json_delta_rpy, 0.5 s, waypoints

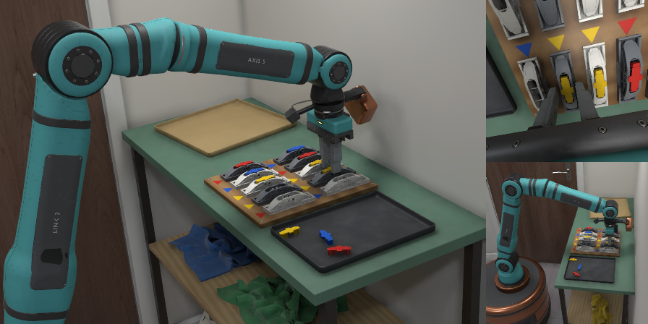R 766 41 49, 0 0 -100, -6 100 0, 28. Camera -30 -1305 761, 36 84 -40, 90 -43 -9

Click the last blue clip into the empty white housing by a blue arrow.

{"arm": {"position": {"x": -33.2, "y": -49.3, "z": 26.4}, "rotation": {"roll": 0.0, "pitch": 0.0, "yaw": -2.1}, "grip": 0.48}}
